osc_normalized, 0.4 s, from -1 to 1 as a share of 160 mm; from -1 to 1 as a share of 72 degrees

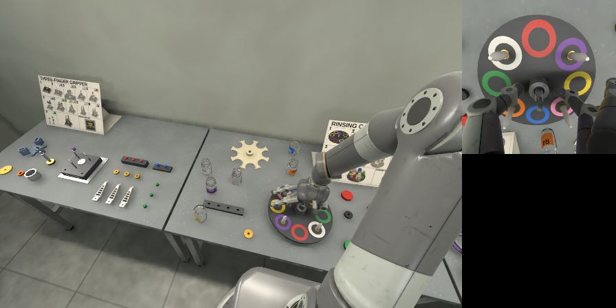R 473 -11 81, -1 4 -100, 1 100 4, 59, tips 0 -42 176, 30 123 158, 0 40 178, -30 122 160. Base. Camera 17 176 854, 64 17 -75, 25 -97 0

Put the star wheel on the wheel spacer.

[0.227, 0.203, 0.341, -0.001, -0.001, 0.038, 0.20, 0.000, 0.000, 0.000, 0.000, 0.000, 0.000, 0.000, 0.000, 0.000, 0.000, 0.000, 0.000, 0.000, 0.000, 0.000]
